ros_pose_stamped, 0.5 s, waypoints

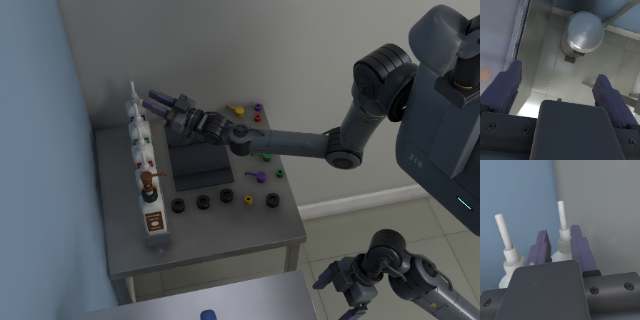R 358 -771 988, 52 -83 21, -85 -52 4, 28. L 350 -3 976, 47 -15 -87, -30 -96 0, 94. Base. Camera 864 371 2243, -36 -51 -78, -81 58 0
right_pose: {position: {x: 0.3585, y: -0.7709, z: 0.9880}, orientation: {x: 0.557, y: -0.295, z: 0.672, w: 0.389}}
right_gripper: {position: 0.0284}
left_pose: {position: {x: 0.3500, y: -0.0028, z: 0.9758}, orientation: {x: 0.956, y: -0.145, z: 0.254, w: 0.038}}
left_gripper: {position: 0.0940}
base: {forward: 0.0000, left: 0.0000, turn_left: 0.000}

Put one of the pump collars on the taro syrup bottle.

right_pose: {position: {x: 0.3488, y: -0.6728, z: 0.9307}, orientation: {x: 0.783, y: -0.284, z: 0.476, w: 0.281}}
right_gripper: {position: 0.0514}
left_pose: {position: {x: 0.3498, y: -0.0024, z: 0.9758}, orientation: {x: 0.956, y: -0.145, z: 0.254, w: 0.038}}
base: {forward: 0.0000, left: 0.0002, turn_left: 0.000}
